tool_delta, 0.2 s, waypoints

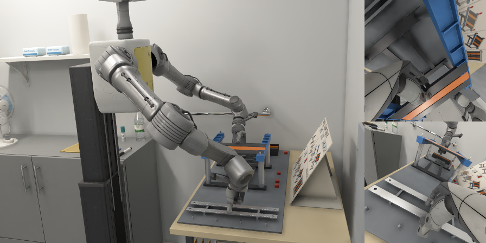R 140 649 1270, -20 98 6, 30 0 95, 18, tips 16 26 122, 17 75 124, 7 47 81, -11 44 71. L 230 515 1644, -30 0 -95, -4 -100 1, 7, tips 17 -39 134, 25 -62 135, 6 -62 135, -11 -62 131. Base. Camera 687, -1 23 97, 100 6 0

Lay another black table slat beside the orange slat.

R500500500500500500501t500500500i500500500m500500500r500500500 L500500486501500500507t499504500i500496500m500496500r500497500 B500500500
